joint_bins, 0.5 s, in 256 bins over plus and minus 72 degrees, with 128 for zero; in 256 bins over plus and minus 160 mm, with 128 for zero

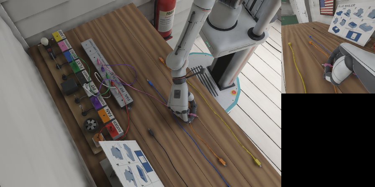R joints -31 36 120 -62 -45 89, 417 436 10, -39 40 -83, 69 72 2, 0, tips 25 50 154, 26 80 156, 9 61 97, -14 57 87, -30 57 78. Torso joints 582. Base. Camera 808 773 1119, -15 -44 -89, -94 34 0

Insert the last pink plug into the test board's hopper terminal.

128 125 129 125 129 131 0 128 128 128 128 128 128 128 129 127 128 129 127 127 129 128 128 128 128 128
